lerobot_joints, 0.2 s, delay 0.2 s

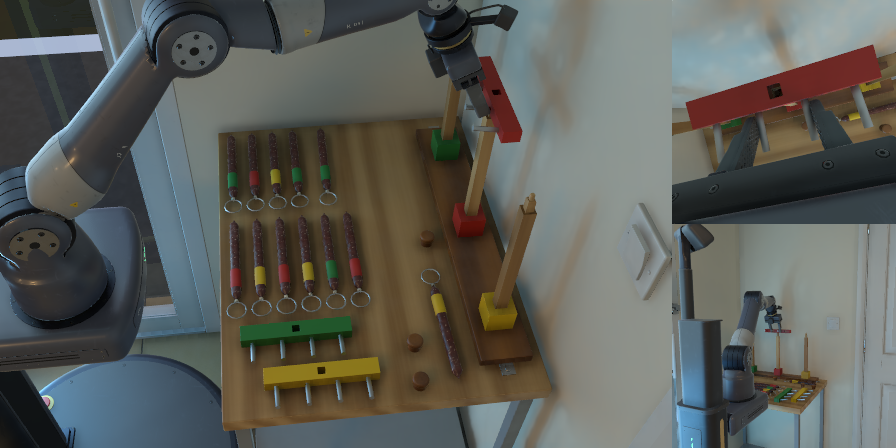R joints -13 51 34 -6 70 -166, 743 140 341, 43 0 -90, 0 -100 0, 57. Torso joints 536. Base. Camera 412 -746 1078, 8 65 -75, 99 -11 1
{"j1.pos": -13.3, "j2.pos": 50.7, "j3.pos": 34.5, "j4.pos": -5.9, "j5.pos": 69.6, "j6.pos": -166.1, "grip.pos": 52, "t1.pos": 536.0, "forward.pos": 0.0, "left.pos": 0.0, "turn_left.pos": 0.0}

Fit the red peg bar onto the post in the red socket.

{"j1.pos": -13.3, "j2.pos": 50.7, "j3.pos": 35.8, "j4.pos": -6.0, "j5.pos": 68.3, "j6.pos": -165.9, "grip.pos": 43, "t1.pos": 536.1, "forward.pos": 0.0, "left.pos": 0.0, "turn_left.pos": 0.0}
